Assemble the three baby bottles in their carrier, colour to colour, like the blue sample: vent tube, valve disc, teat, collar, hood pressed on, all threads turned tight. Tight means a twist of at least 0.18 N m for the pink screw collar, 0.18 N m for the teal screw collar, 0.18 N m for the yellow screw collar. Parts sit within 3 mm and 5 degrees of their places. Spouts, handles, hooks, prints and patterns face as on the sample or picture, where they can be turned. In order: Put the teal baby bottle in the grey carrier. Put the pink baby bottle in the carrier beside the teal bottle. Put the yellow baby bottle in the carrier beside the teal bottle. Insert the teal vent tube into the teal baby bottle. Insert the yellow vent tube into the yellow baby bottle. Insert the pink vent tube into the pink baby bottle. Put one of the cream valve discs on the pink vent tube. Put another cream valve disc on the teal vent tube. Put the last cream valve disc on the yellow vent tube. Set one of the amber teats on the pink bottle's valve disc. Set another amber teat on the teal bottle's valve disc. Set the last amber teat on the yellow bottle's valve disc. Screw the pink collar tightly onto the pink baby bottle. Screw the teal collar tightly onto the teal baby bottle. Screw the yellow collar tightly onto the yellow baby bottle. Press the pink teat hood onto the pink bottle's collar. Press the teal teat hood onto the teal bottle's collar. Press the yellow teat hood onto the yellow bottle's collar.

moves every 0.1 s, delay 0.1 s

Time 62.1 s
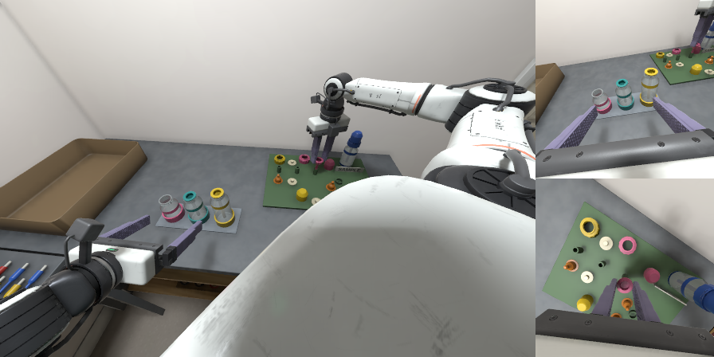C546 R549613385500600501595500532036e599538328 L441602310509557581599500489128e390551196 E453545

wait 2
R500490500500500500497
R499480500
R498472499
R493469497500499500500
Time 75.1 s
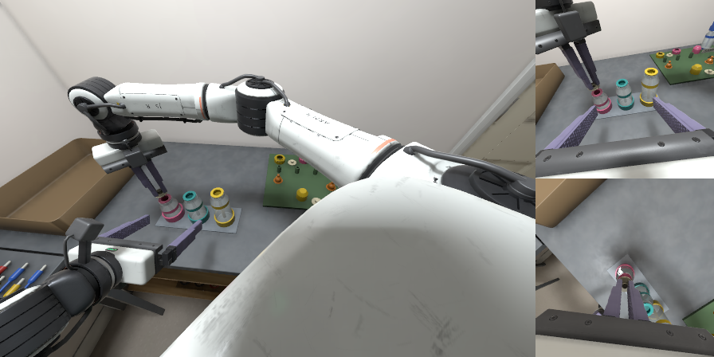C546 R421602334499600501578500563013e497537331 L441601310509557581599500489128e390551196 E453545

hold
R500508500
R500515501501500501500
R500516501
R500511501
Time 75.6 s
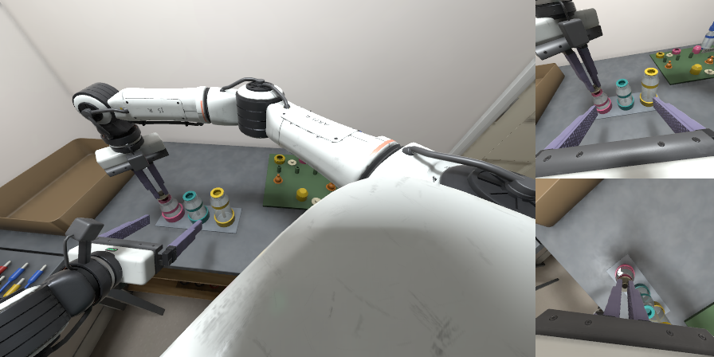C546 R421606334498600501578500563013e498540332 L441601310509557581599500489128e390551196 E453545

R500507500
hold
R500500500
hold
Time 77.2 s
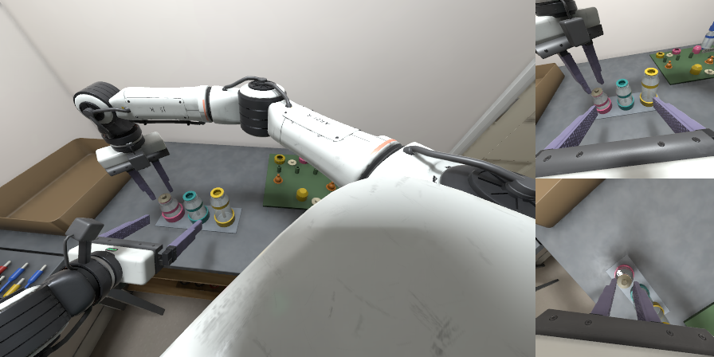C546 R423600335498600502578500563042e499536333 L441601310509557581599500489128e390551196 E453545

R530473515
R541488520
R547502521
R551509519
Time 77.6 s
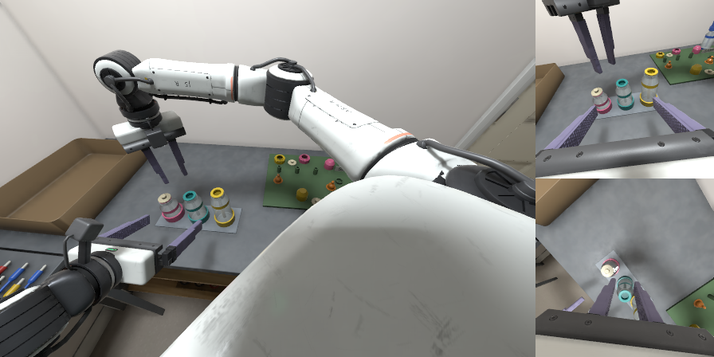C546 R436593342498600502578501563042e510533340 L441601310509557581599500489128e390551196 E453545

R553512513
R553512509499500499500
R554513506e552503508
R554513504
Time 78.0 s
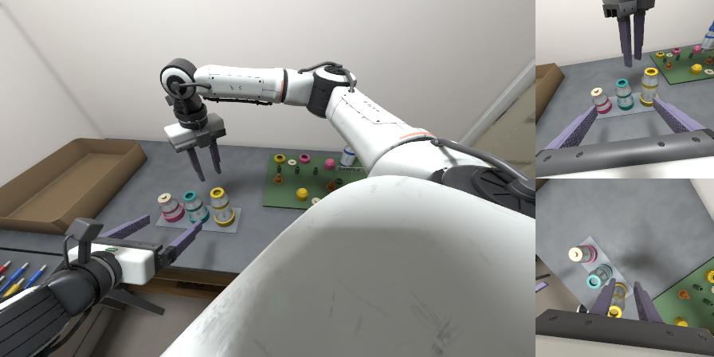C546 R459598348498600502578501563042e533536348 L441601310509557581599500489128e390551196 E453545

R555512502
R555512500
R555512499
R554512499
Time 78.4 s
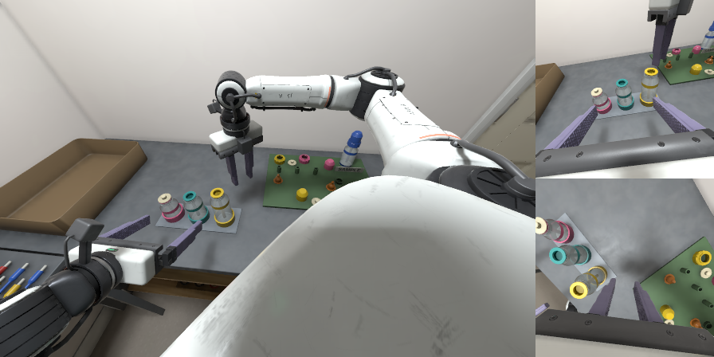C546 R483603349498600501578501563042e557538348 L441602310509557581599500489128e390551196 E453545

R554513499499499499500
R555512498
R555512497
R554512497
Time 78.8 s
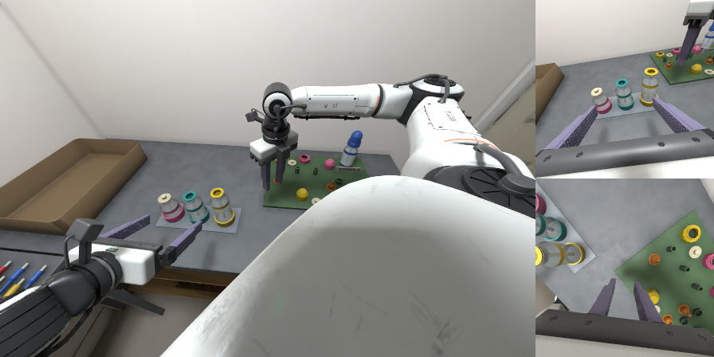C546 R510609348498600501577501563042e586539337 L441601310509557581599500489128e390551196 E453545

R554512498
R554512498
R553515497
R548518497e530496465
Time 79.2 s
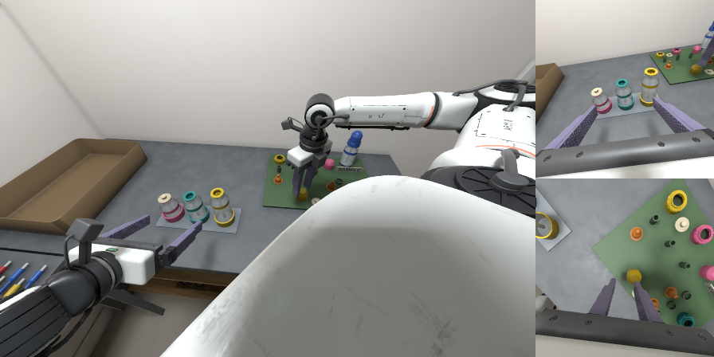C546 R534615347498600501577501563042e605536322 L441601310509557581599500489128e390551196 E453545

R534519499
R518518500500500499500
R508511500
hold
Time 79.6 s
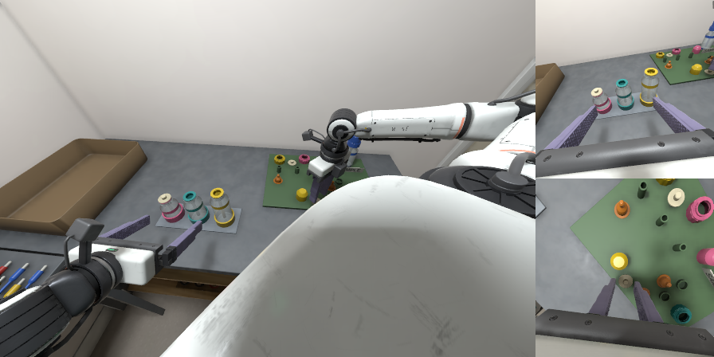C546 R544622347499600501577500564042e610535315 L441602310509557581599500489128e390551196 E453545

R500500500
hold
hold
R500506501500501500485
R500512501
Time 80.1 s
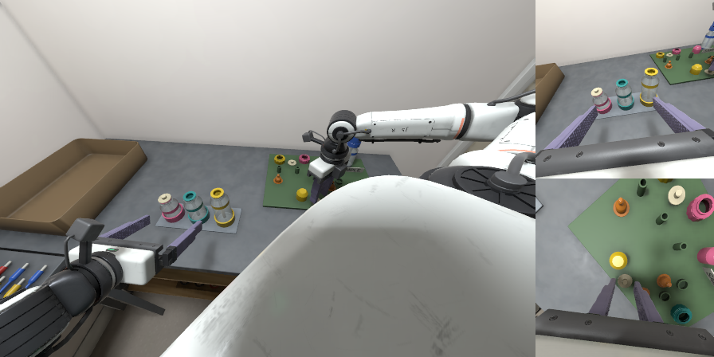C546 R544623347499600501577500563042e610535315 L441602310509557581599500489128e390551196 E453545

R500514500
R500512500499500499500
R500506500
R500502500500500500500
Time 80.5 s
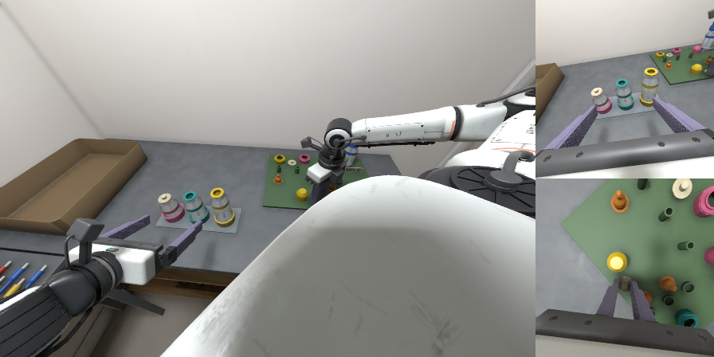C546 R544628347500600500578500563027e608535317 L441602310509557581599500489128e390551196 E453545

hold
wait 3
R500500500500500500483
hold
hold
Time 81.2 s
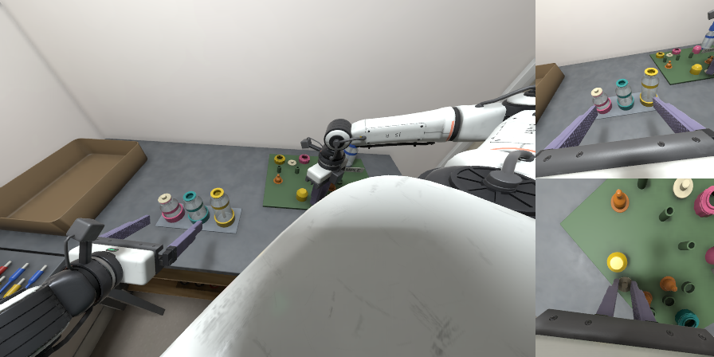C546 R544628347500600500578500563023e608535317 L441602310509557581599500489128e390551196 E453545

hold
hold
hold
R500490500
R499479500
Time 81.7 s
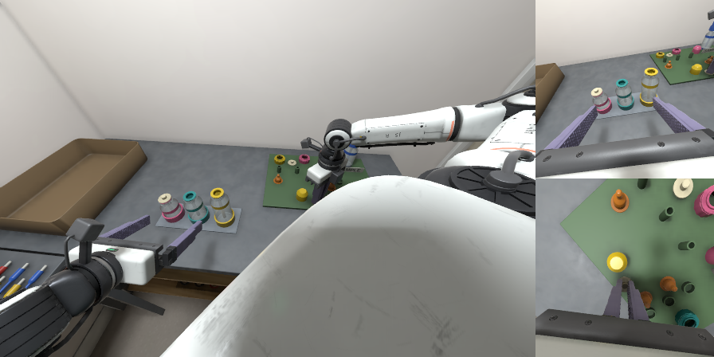C546 R544628347500600500578500563013e608535317 L441602310509557581599500489128e390551196 E453545

R494465499
R487457498
R475461497
R463470495
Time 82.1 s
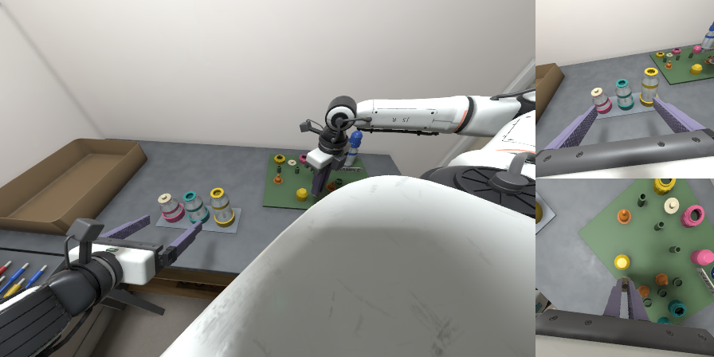C546 R540612347499600501578500563013e609535316 L441601310509557582599500489128e390551196 E453545

R454479494
R449485493
R447488493
R446488493
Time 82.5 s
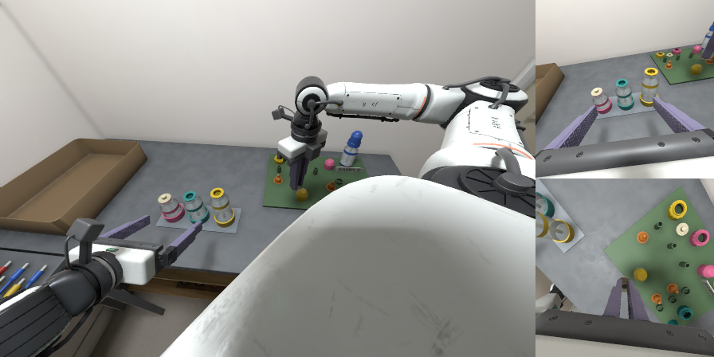C546 R517603343500600500578500563013e591538334 L441602310509557581599500490128e390551196 E453545

R446488493e450499530 Le500500500
R447487493
R447487493
R447488493
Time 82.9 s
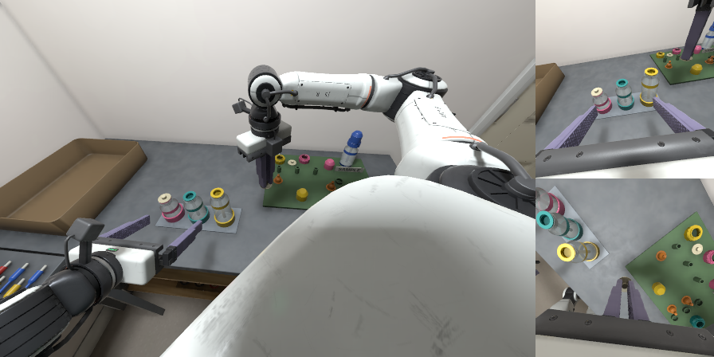C546 R496598340500600500578500563013e574537344 L441601310509557581599500490128e390551196 E453545

R447488493
R447488493
R447488493
R447487493
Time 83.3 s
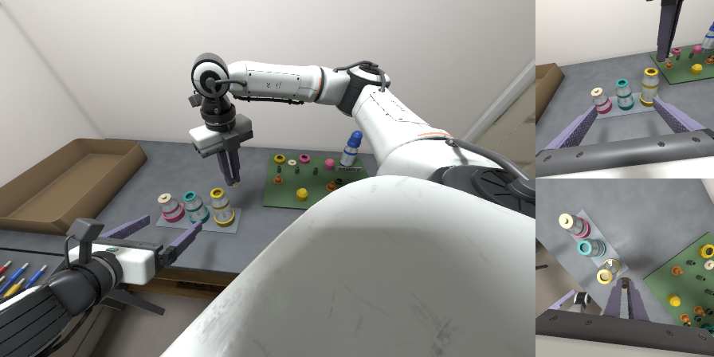C546 R473592337500600500578500563013e549536349 L441601310509557581599500490128e390551196 E453545

R447487493e450489494
R449490493
R456500494
R466512496
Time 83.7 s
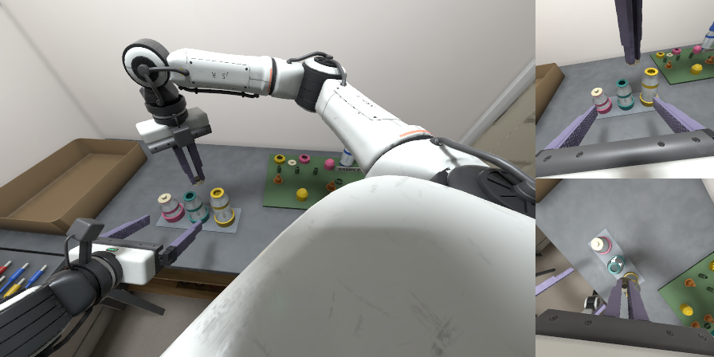C546 R449588333501600500578500563013e522532345 L441601310509557581599500490128e390551196 E453545

R480520498
R492521500
R498513500
hold
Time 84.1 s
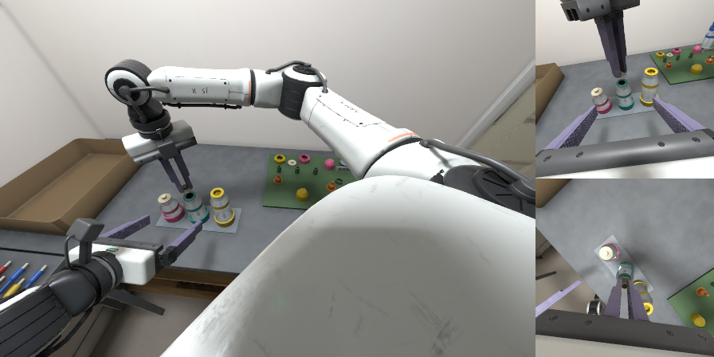C546 R443596332500600500578500563013e517536343 L441601310509557581599500489128e390551196 E453545

hold
hold
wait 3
R500508501
R500516501500499501500
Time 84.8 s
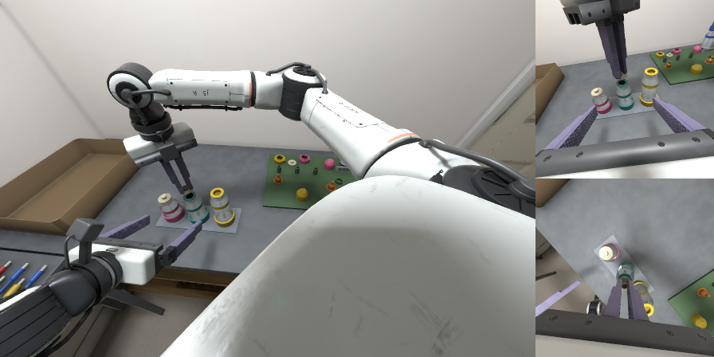C546 R443596332500600500578500563013e517536343 L441601310509557581599500489128e390551196 E453545

R501516501
R501512500
hold
R499502500
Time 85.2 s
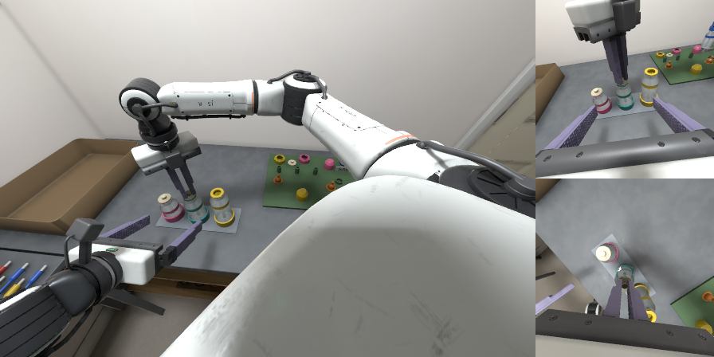C546 R443602333499600500577501563013e518539344 L441601310509557581599500489128e390551196 E453545

R499500500
hold
R500500499500500500514
hold
R500500500
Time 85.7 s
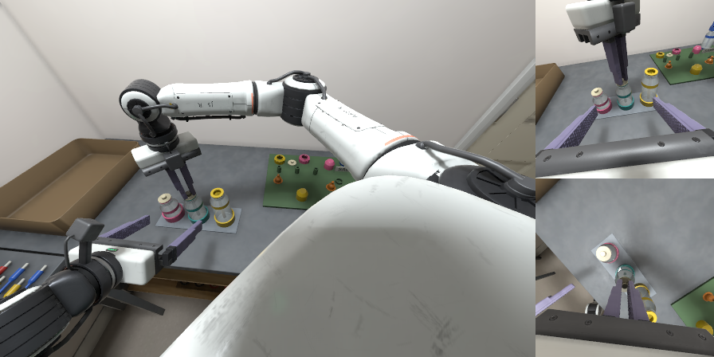C546 R443602332499600500577501563013e518539343 L441601310509557581599500489128e390551196 E453545

hold
hold
hold
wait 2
R502492501500501500515
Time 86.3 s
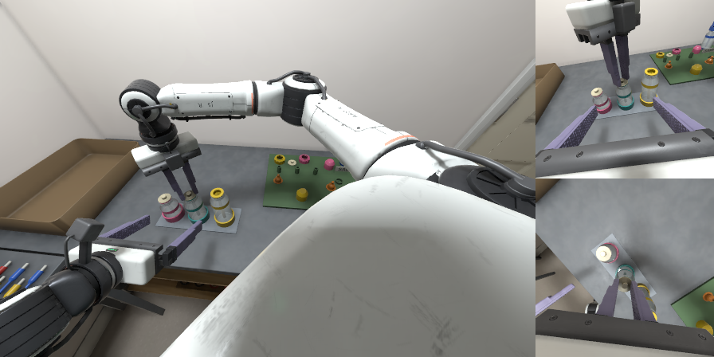C546 R443602333499600500577501563027e518539343 L441601310509557581599500489128e390551196 E453545

R506486504500502500500
R517487514501505500500
R529494524500508500500
R538502530500511500500
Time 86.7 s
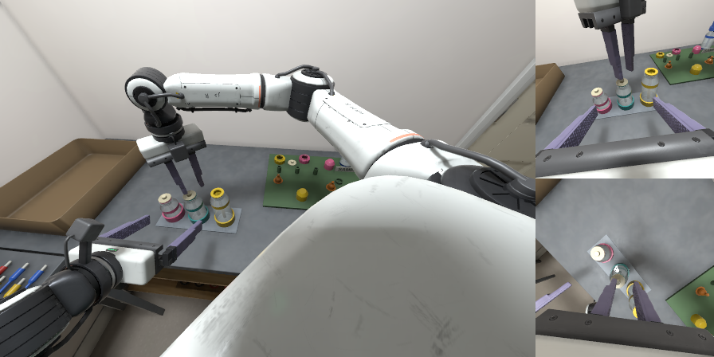C546 R450598338499600501582501558042e526537346 L441601310509557582599500489128e390551196 E453545

R541509532500512499500
R542512533500512499500
R542513534499513500500
R542513533500513500500
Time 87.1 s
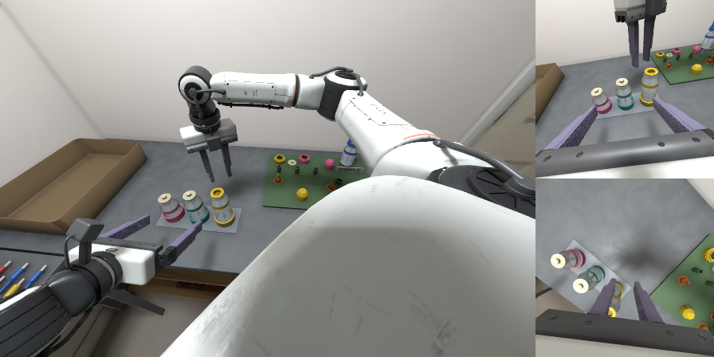C546 R468602353499600500591501541042e544539349 L441601310509557581599500489128e390551196 E453545

R542513533500512499500
R541512533500512499500
R541513533500512500500
R541513533500512500500e529498495
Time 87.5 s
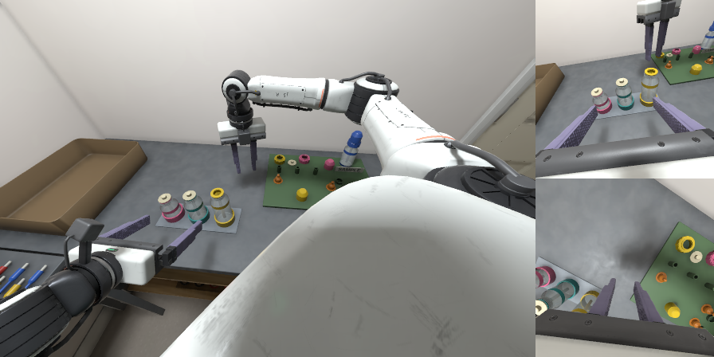C546 R484607366499600500597501526042e556541348 L441601310509557581599500489128e390551196 E453545

R542512533500512500500
R541512533500513500500
R541513533500513499500
R541513533500512499500
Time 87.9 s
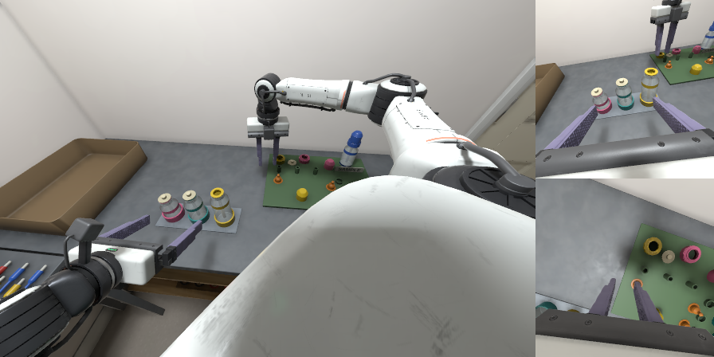C546 R502613380499600500600501507042e568541345 L441601310509557581599500489128e390551196 E453545

R541512533501512500500
R541513532501512500500
R538514530501511500500
R528513523500508500500
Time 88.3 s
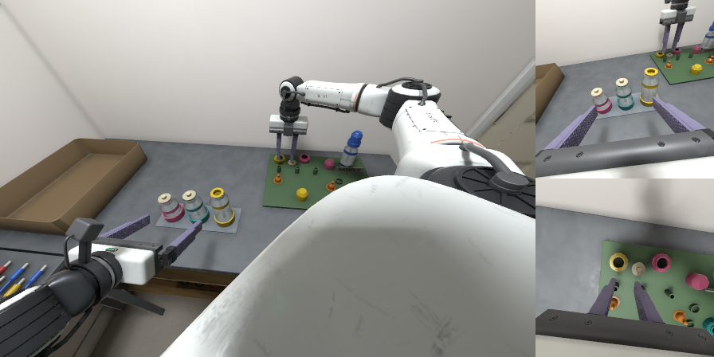C546 R522619396499600500599501487042e575542343 L441601310509557581599500489128e390551196 E453545

R518511515500505499500
R509506507501503499500
hold
hold
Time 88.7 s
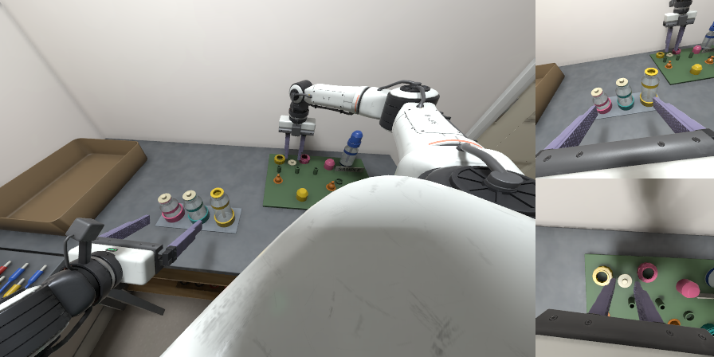C546 R527622400500600500598500482042e575543343 L441601310509557581599500489128e390551196 E453545

R499500500
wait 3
R500500500500500500485
hold
hold
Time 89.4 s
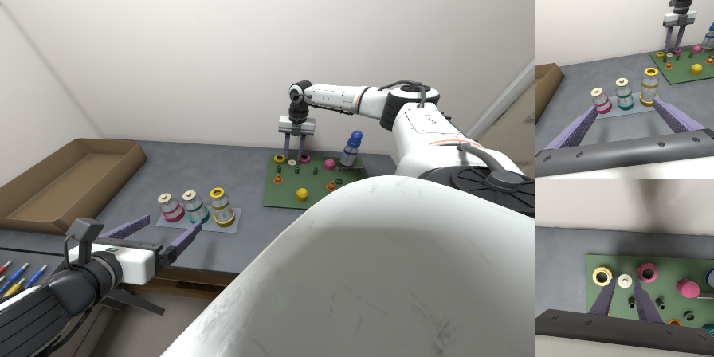C546 R527622401500600501598500482042e575543343 L441601310509557581599500489128e390551196 E453545

hold
hold
hold
R500503500
R500509500
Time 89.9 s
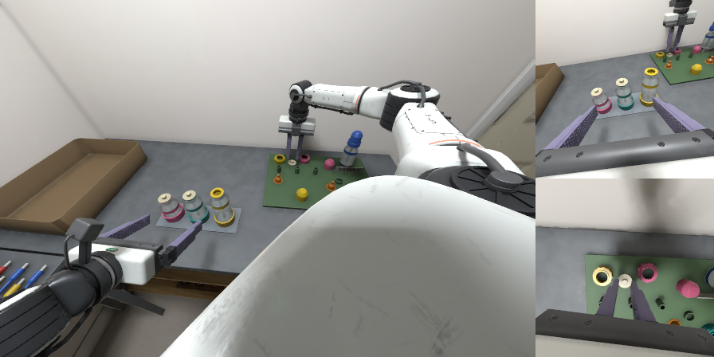C546 R527622401500600501598500482027e575543343 L441601310509557581599500489128e390551196 E453545

R500513500
R500514500
R500510500
hold
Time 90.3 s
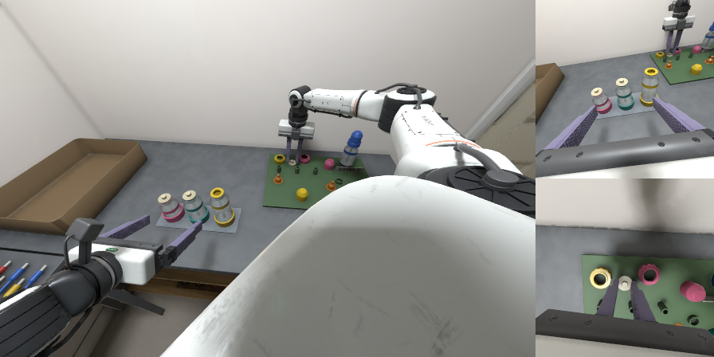C546 R527627401500600501598500482027e574544343 L441601310509557581599500489128e390551196 E453545

hold
hold
R500500500500500500483
hold
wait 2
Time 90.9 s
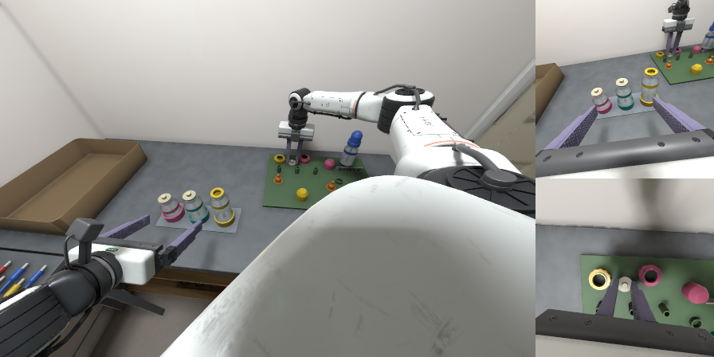C546 R527628401500600501598500482025e574545343 L441601310509557581599500489128e390551196 E453545

hold
hold
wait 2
R499490499
R497479497500499500500
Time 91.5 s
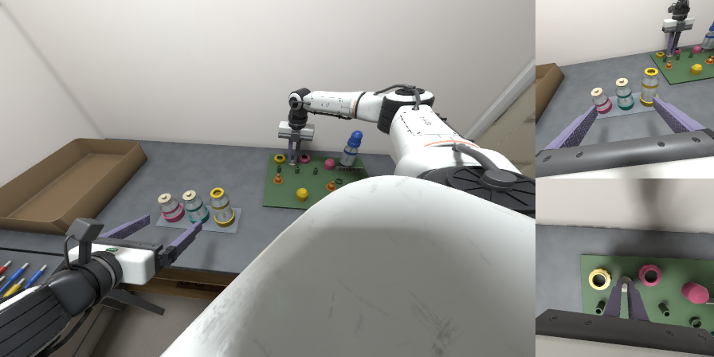C546 R527628401500600501598500482013e574545343 L441601310509557581599500489128e390551196 E453545

R489470488500496500500
R480466478500493500500
R473468470500491500500
R468474464499490500500
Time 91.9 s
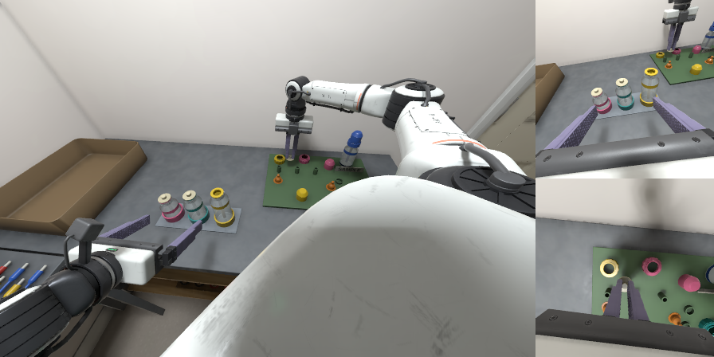C546 R521614394500600501599501489013e576541342 L441601310509557581599500489128e390551196 E453545

R466481462499489500500e495493503
R465484461499489500500
R464484460499489500500
R465484460499489500500
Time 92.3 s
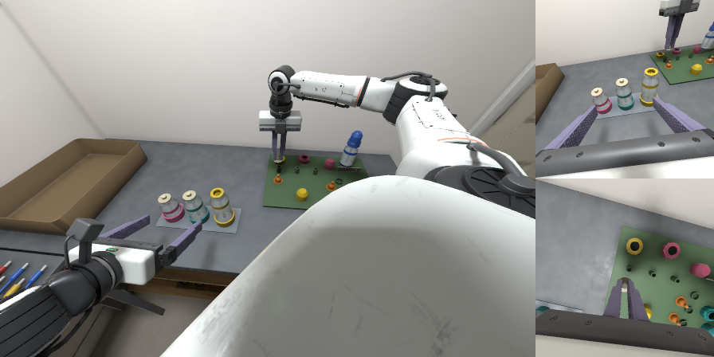C546 R506606377500600501600500505013e573539344 L441602310509557581599500489128e390551196 E453545

R464485460500488500500
R464485460500488500500
R465484461499489500500
R465484461499489500500
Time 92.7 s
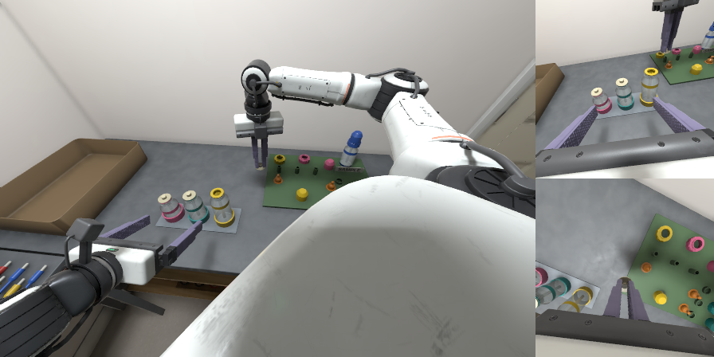C546 R492600361500600501598500521013e566539346 L441602310509557581599500489128e390551196 E453545

R465485460499488500500e468493505
R464485460499488501500e464490504
R465486461499489501500
R467488464500490500500
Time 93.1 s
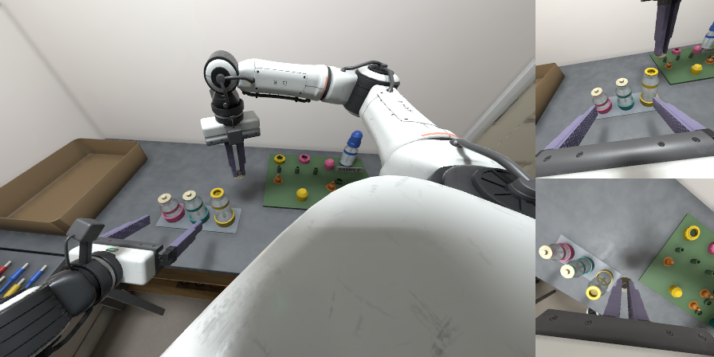C546 R475592342499600500592500540013e547535349 L441602310509557581599500490128e390551196 E453545

R474493471500492500500
R483498481500495500500
R492500491499497501500
hold
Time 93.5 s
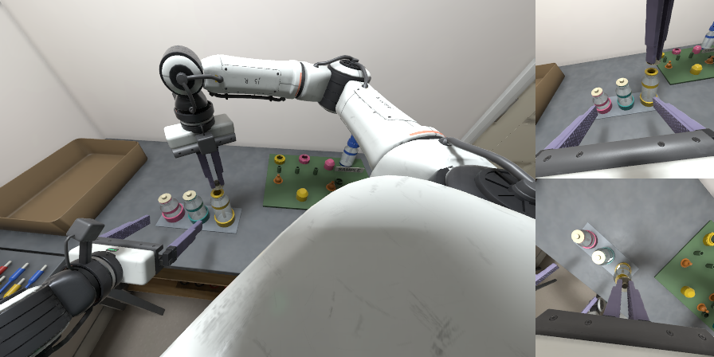C546 R465590330500600501587500549013e538534348 L441602310509557581599500489128e390551196 E453545

hold
hold
hold
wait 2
R500507500501500500500
